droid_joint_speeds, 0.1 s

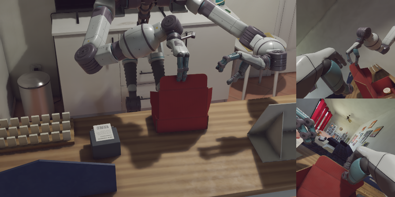R joints 97 22 -59 109 12 -97 60, 826 12 1062, 42 -8 -90, 90 -5 43, 0, tips 22 47 152, 30 64 154, 8 65 154. L joints 83 46 -39 75 146 -67 -79, 823 214 1054, 15 -81 -57, -6 57 -82, 74, tips 21 -10 153, 30 -105 155, 5 -105 155. Torso joints 391. Base. Camera 2258 -397 1902, -83 15 -54, 18 98 0

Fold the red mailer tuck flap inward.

[-0.24, 0.15, -0.40, 0.30, -1.13, 0.29, 0.34, 1.00, 0.000, 0.000, 0.000, 0.000, 0.000, 0.000, 0.000, 0.000, 0.000, 0.00, 0.00, 0.00, -0.01, 0.00, 0.00, 0.00, 0.37, 0.000, 0.000, 0.000, 0.000, 0.000, 0.000, 0.000, 0.000, 0.000, 0.000, 0.000, 0.000, 0.00]
